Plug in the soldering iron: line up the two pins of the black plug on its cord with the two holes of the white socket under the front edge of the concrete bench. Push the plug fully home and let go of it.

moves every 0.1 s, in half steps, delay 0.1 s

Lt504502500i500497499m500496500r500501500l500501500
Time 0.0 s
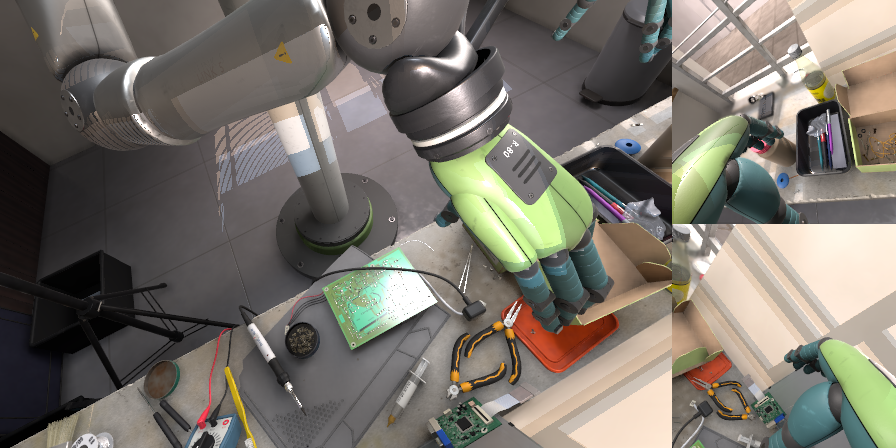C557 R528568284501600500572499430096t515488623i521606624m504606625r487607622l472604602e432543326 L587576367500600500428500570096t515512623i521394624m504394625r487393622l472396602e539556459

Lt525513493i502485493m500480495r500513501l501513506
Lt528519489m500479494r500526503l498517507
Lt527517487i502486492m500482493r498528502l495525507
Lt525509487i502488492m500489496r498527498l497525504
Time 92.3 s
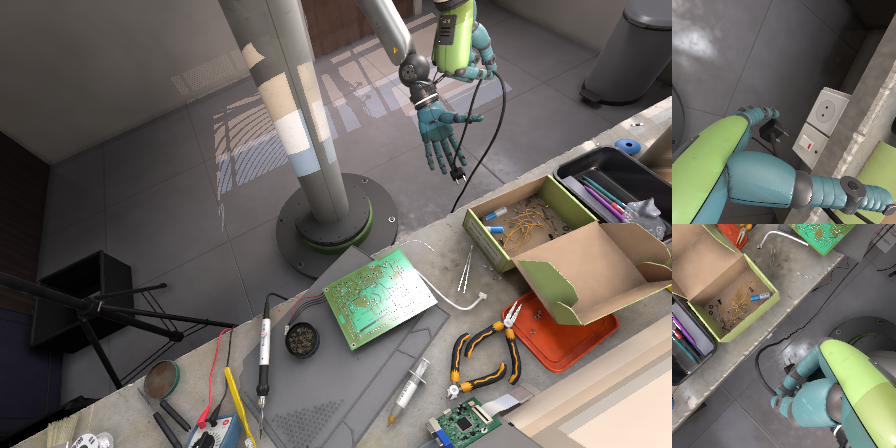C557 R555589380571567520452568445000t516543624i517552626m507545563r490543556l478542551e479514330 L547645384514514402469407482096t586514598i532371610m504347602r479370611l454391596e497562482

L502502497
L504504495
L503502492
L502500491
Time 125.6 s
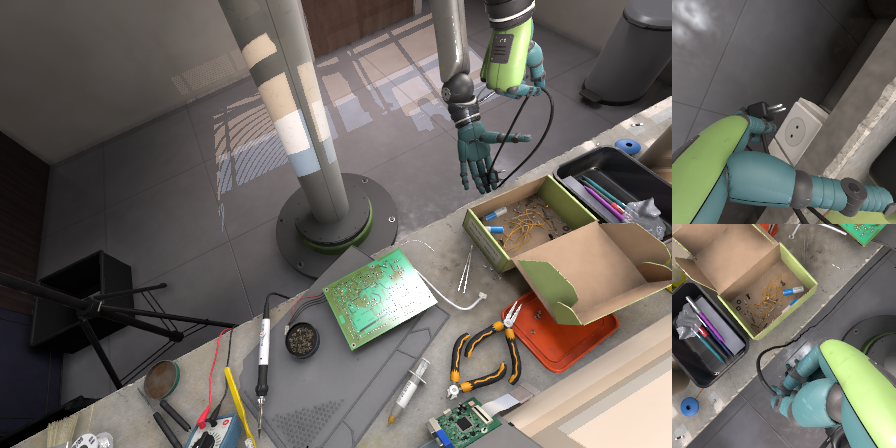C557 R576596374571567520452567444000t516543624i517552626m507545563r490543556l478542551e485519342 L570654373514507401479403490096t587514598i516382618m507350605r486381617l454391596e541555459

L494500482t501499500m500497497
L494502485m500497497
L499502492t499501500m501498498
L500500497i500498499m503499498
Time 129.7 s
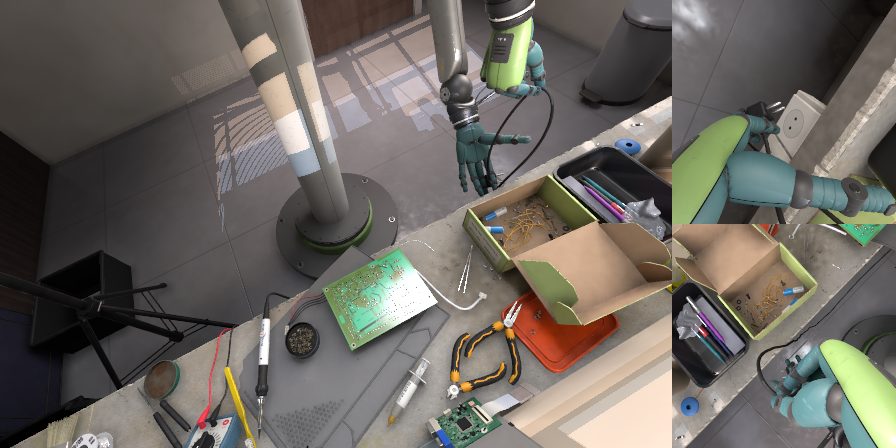C557 R576596374571567520452568444000t516543624i517552626m507545563r490543556l478542551e485519342 L568652370514507401479403490096t587515597i520387621m503352606r486381617l454391596e540556460

Lm503501502
Lm504501502
Lm504501501
Lm503498498
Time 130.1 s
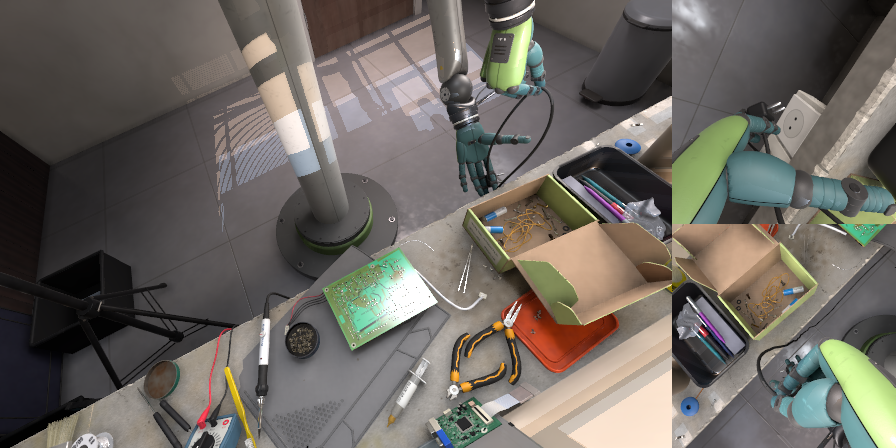C557 R576596374571567520452568444000t516543624i517552626m507545563r490543556l478542551e485519342 L568652370514507401479403490096t587515597i520388621m505352607r486381617l454391596e540556460

Lm502496496
Lm501496496
Lm500496496
Lm498497497
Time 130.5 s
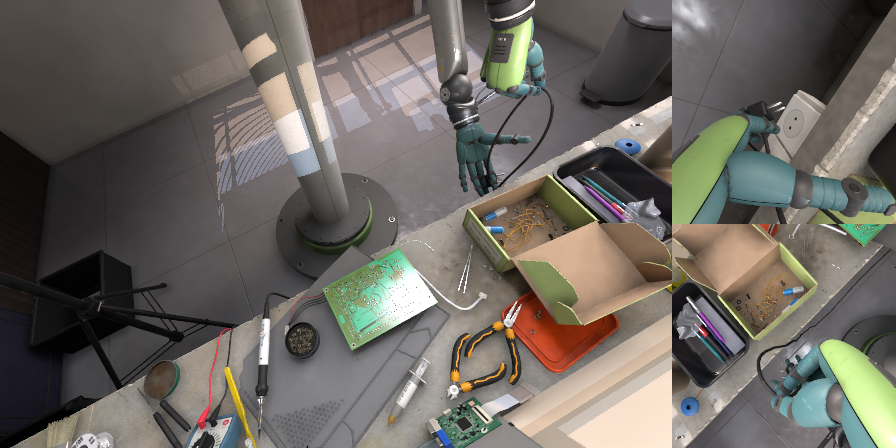C557 R576596374571567520452568444000t516543624i517552626m507545563r490543556l478542551e485519342 L568652370514507401479403490096t587515597i520387621m506348603r486381617l454391596e540556460

Li501505502m500497496
hold
Lm503500499
Lm503502502
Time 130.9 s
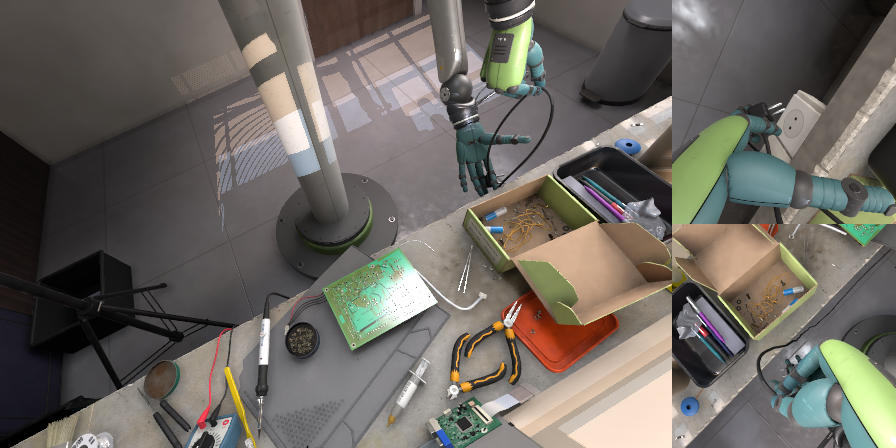C557 R576596374571567520452568444000t516543624i517552626m507545563r490543556l478542551e485519342 L568652370514507401479403490096t587515597i521390622m505345599r486381617l454391596e540556460

Li500502501m503502503
Li500502501
Li500502501
Lm499502503
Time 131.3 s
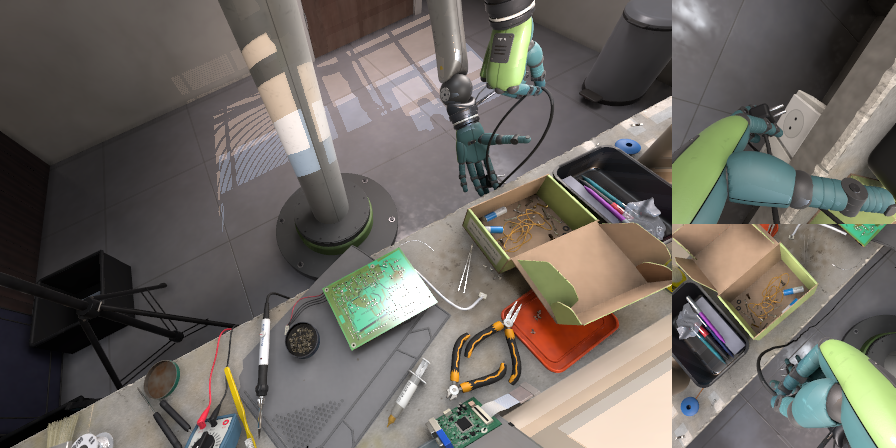C557 R576596374571567520452568444000t516543624i517552626m507545563r490543556l478542551e485519342 L568652370514507401479403490096t587515597i521393623m508346601r486381617l454391596e540556460

Lm498503503
Lm496502502
Lm497500499
Li500501500m498498498
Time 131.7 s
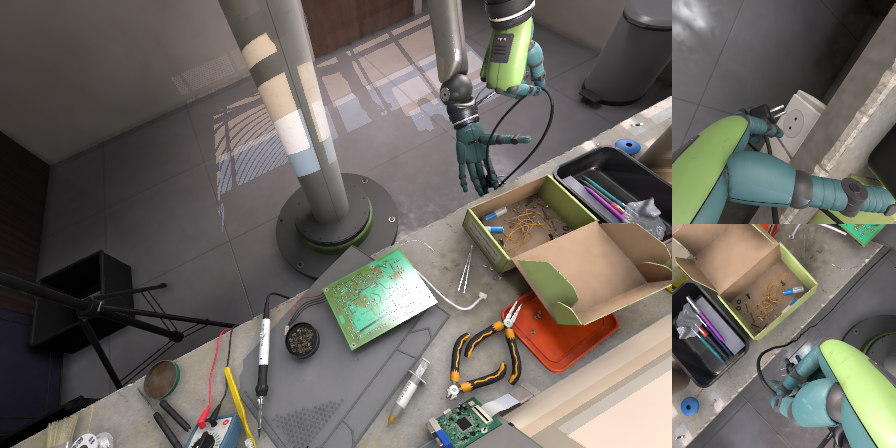C557 R576596374571567520452568444000t516543624i517552626m507545563r490543556l478542551e485519342 L568652370514507401479403490096t587515597i521394624m504349604r486381617l454391596e540556460

Li500502501m501499498
Li500503501m502499500
hold
Li501503501m502500500
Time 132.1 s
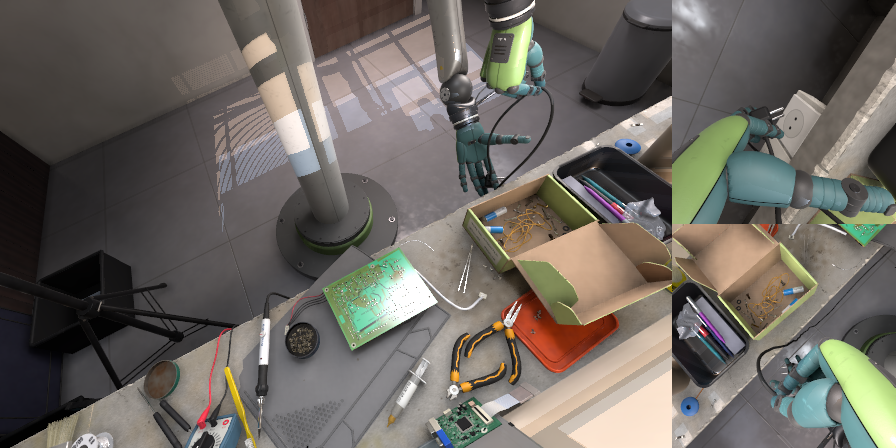C557 R576596374571567520452568444000t516543624i517552626m507545563r490543556l478542551e485519342 L568652370514507401479403490096t587515597i521396625m505346601r486381617l454391596e540556460

Li501502501m502499498
Li500503501m503499498
Lm501500499
Li500502500m499501502
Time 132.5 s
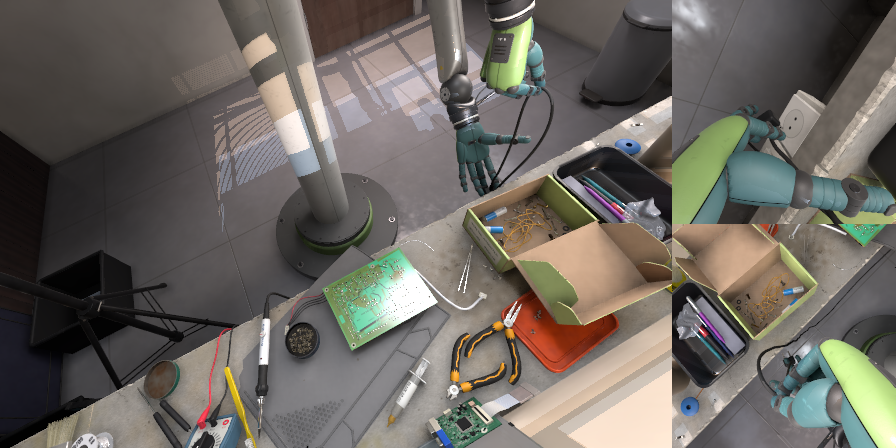C557 R576596374571567520452568444000t516543624i517552626m507545563r490543556l478542551e485519342 L568652370514507401479403490096t587515597i522398626m507345600r486381617l454391596e540556460

Lm498501502
hold
Lm499501501
Lm499500500
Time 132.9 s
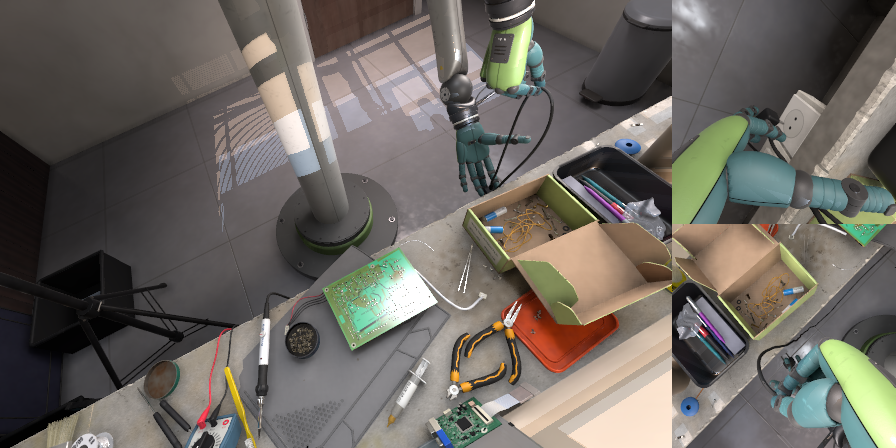C557 R576596374571567520452568444000t516543624i517552626m507545563r490543556l478542551e485519342 L568652370514507401479403490096t587515597i522400626m505346602r486381617l454391596e540556460

Lm499500500
hold
hold
hold
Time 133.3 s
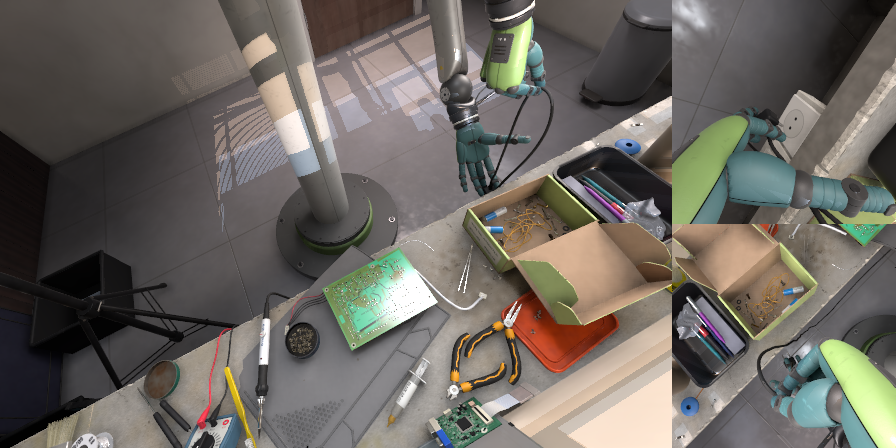C557 R576596374571567520452568444000t516543624i517552626m507545563r490543556l478542551e485519342 L568652370514507401479403490096t587515597i522400626m504346602r486381617l454391596e540556460

hold
L499500507t506462503i508475488m501513512r493490494
L498498516t498422497i509476488
L497498526t483407489m501513511r494492495
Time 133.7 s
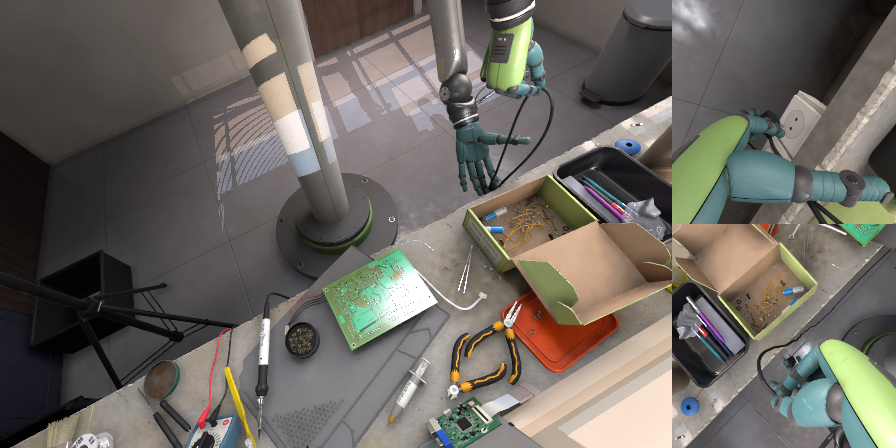C557 R576596374571567520452568444000t516543624i517552626m507545563r490543556l478542551e485519342 L568652371514507401479403490096t592497599i526387621m505353608r483376614l454391596e540556461

L497498533t478436490i503492495m501506505
L498500534t481468492i501492495m502507506
L500502536500500497500t491488496i500490493m502507506r500499500
L501504531501500496500t496493497i499489493m503509507
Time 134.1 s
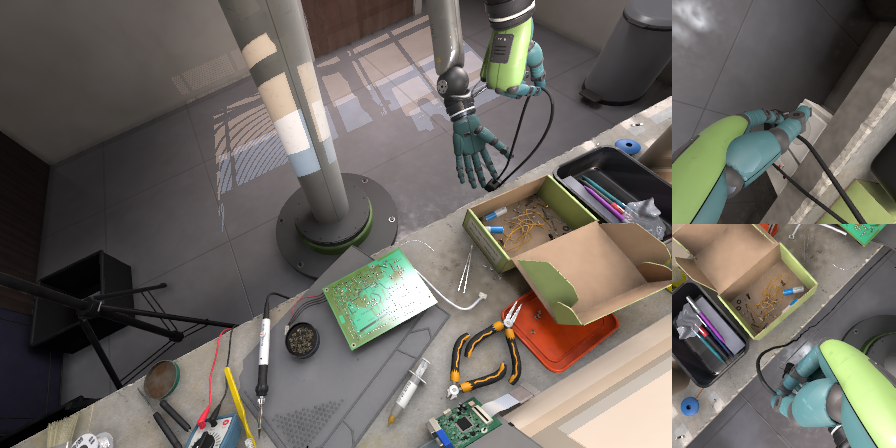C557 R576596374571567520452568444000t516543624i517552626m507545563r490543556l478542551e485519342 L568652378515507401479403490034t572417589i533380616m504358613r479371611l455390596e540555467

L502506527501502496500i498487491m503509507
L502506520501502496500i498486490m504509506
L503504512i497485489m505508506
L499504507i497485489m506508505
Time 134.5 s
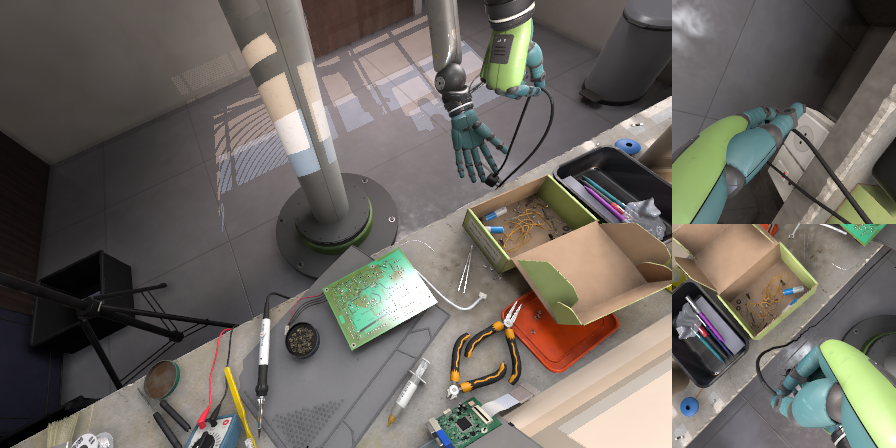C557 R576597374571567520452567444000t516543624i517552626m507545563r490543556l478542551e485519342 L568652383514507401475404490028t569412587i537376613m502362616r479370611l454391596e540555470

Li493486489
Li497502502m501498498
Li499507506m498494496
Li501508507m498494496
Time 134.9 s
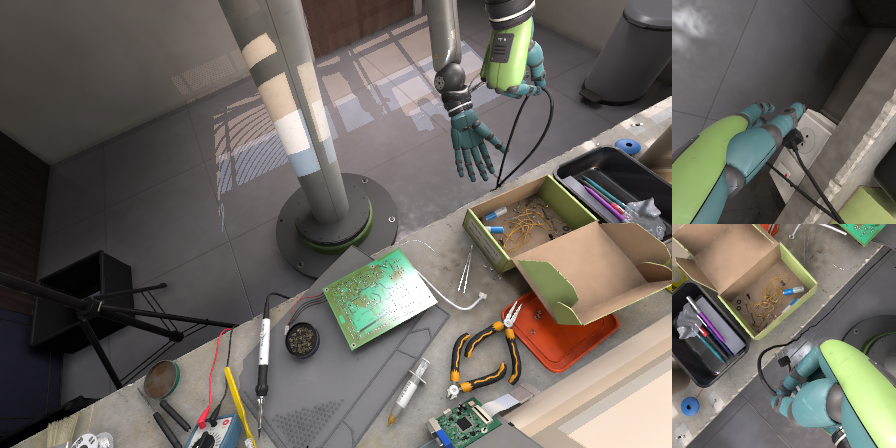C557 R576596374571567520452568444000t516543624i517552626m507545563r490543556l478542551e485519342 L568653383514507401475404490031t569412587i531365605m508367620r479370611l454391596e540555471

hold
hold
hold
hold
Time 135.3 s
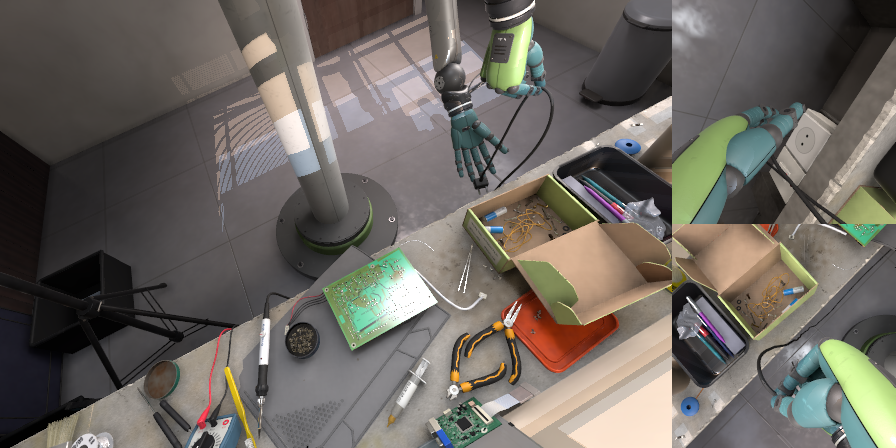C557 R576596374571567520452568444000t516543624i517552626m507545563r490543556l478542551e485519342 L568653383514507401475404490030t569412587i532371610m506363617r479370611l454391596e540555471

hold
hold
hold
hold
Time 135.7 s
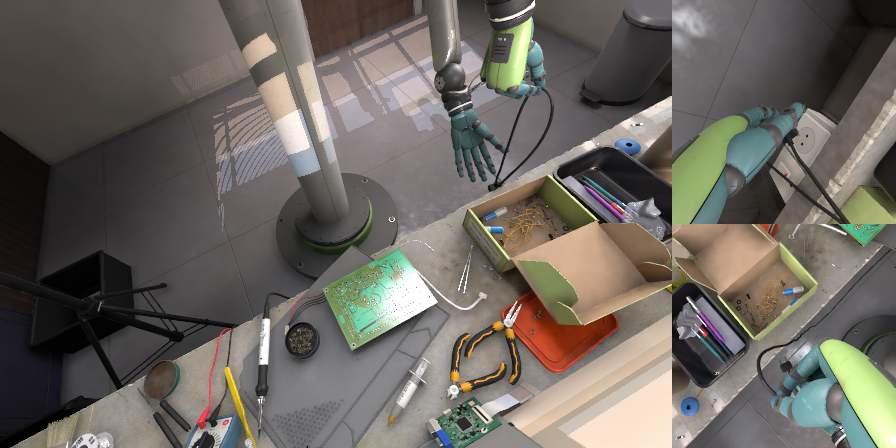C557 R576596374571567520452568444000t516543624i517552626m507545563r490543556l478542551e485519342 L568653383514507401475404490030t569412587i532371610m506363617r479370611l454391596e540555471

hold
hold
hold
hold
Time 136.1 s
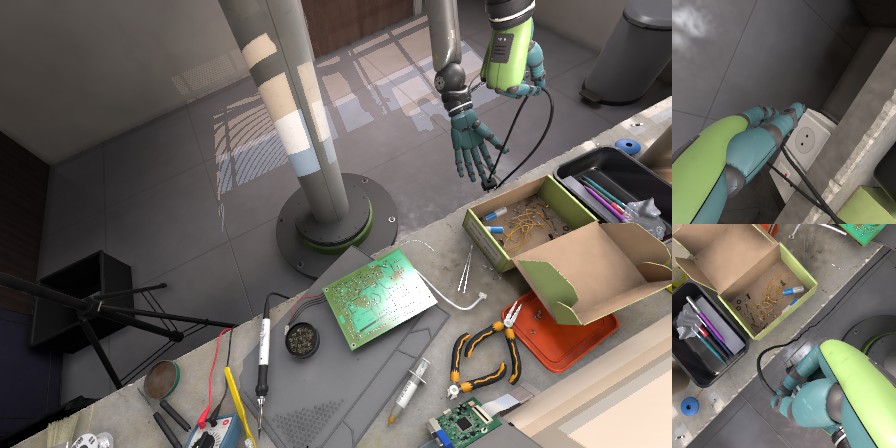C557 R576596374571567520452568444000t516543624i517552626m507545563r490543556l478542551e485519342 L568653383514507401475404490030t569412587i532371610m506363617r479370611l454391596e540555471

hold
hold
hold
hold
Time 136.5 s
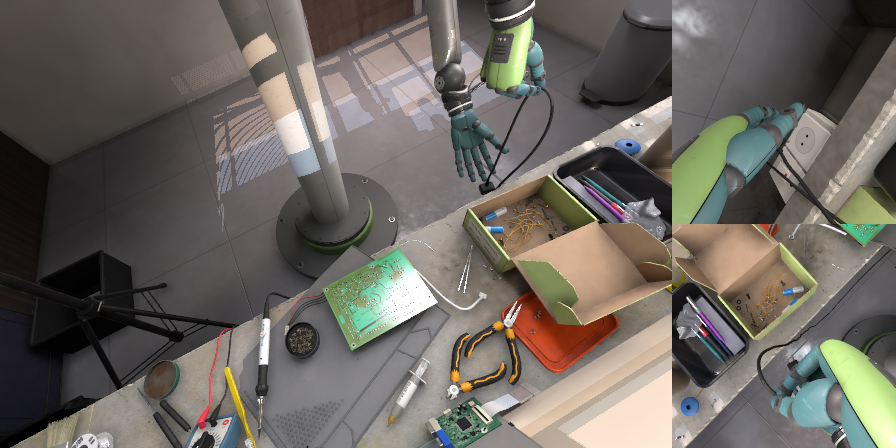C557 R576596374571567520452568444000t516543624i517552626m507545563r490543556l478542551e485519342 L568653383514507401475404490030t569412587i532371610m506363617r479370611l454391596e540555471

hold
hold
hold
hold
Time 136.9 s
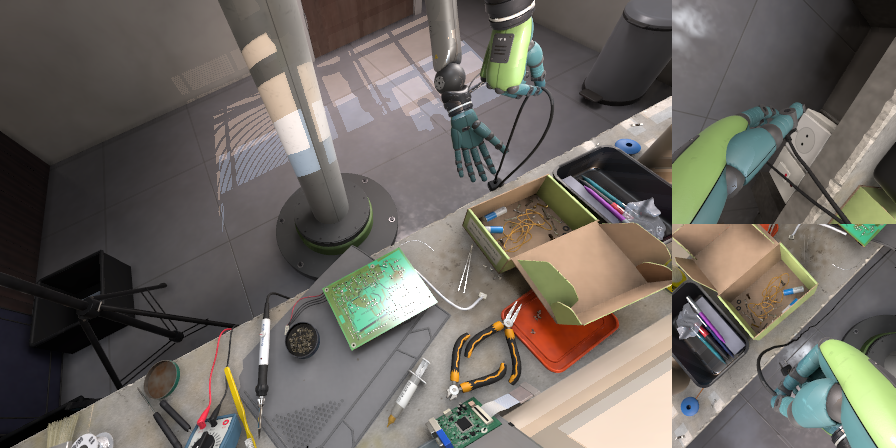C557 R576596374571567520452568444000t516543624i517552626m507545563r490543556l478542551e485519342 L568653383514507401475404490030t569412587i532371610m506363617r479370611l454391596e540555471

hold
hold
hold
hold
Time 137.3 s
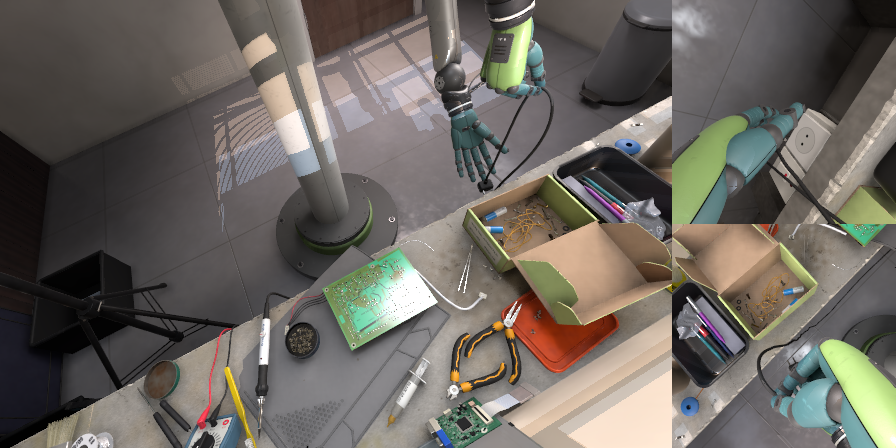C557 R576596374571567520452568444000t516543624i517552626m507545563r490543556l478542551e485519342 L568653383514507401475404490030t569412587i532371610m506363617r479370611l454391596e540555471

hold
hold
hold
Lt507510504m498495496
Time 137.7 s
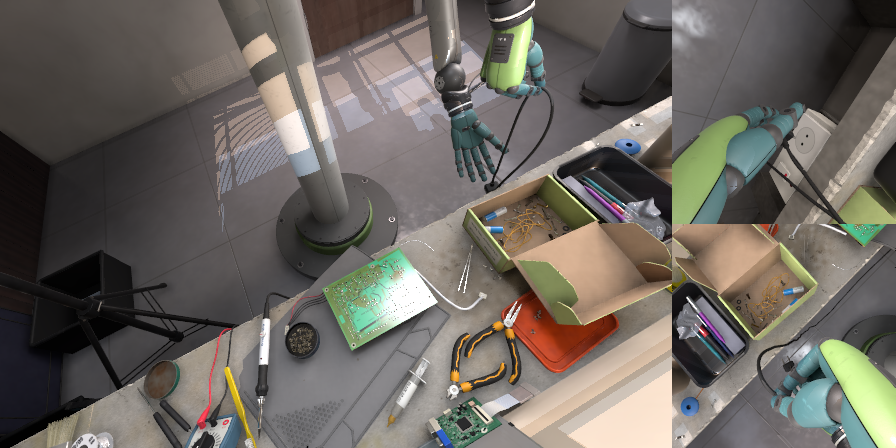C557 R576596374571567520452568444000t516543624i517552626m507545563r490543556l478542551e485519342 L568653383514507401475404490030t569412587i532371610m506363617r479370611l454391596e540555471

hold
Lt508510504m499495496
Lt508511503m500495496
Lt507511503m500495496
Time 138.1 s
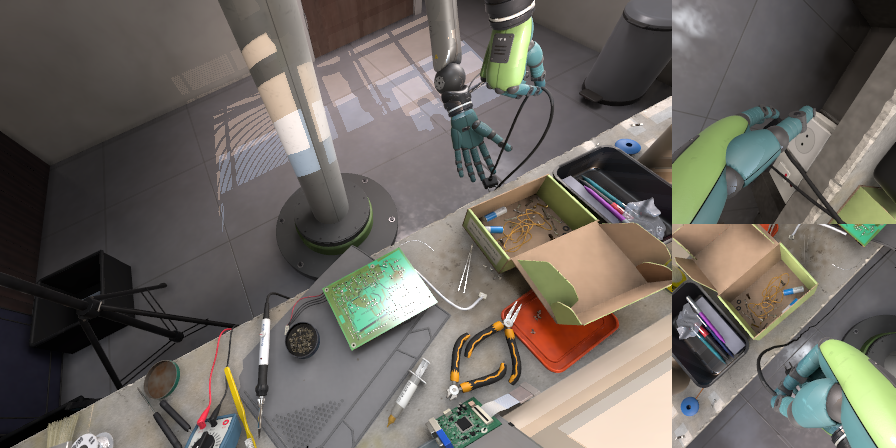C557 R576596374571567520452568444000t516543624i517552626m507545563r490543556l478542551e485519342 L568653383514507401475404490043t577423591i532371610m504357612r479370611l454391596e540555471

Lt505510503m500495496
Lt504510503m500496496
Lt504510503
Lt506511501m500498498
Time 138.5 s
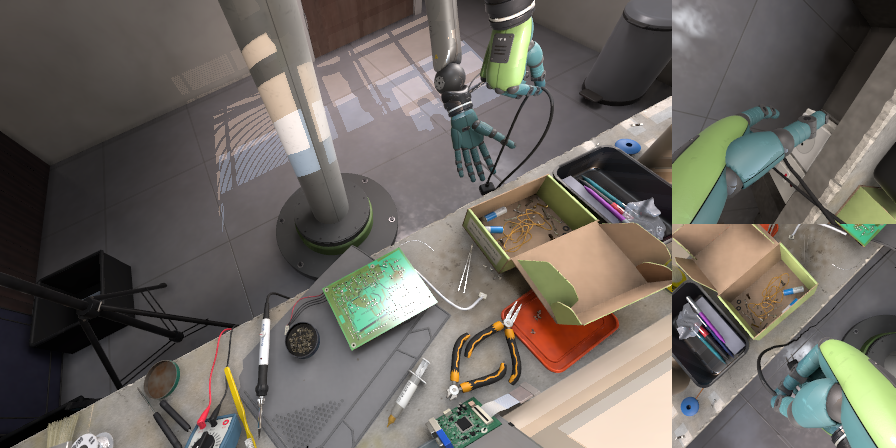C557 R576596374571567520452568444000t516543624i517552626m507545563r490543556l478542551e485519342 L568653383514507401475404490059t583435595i532371610m504351607r479370611l454391596e540555471

Lt506511501m500497497
Lt504511502
Lt503510502m500498498
Lt501510502m500498498
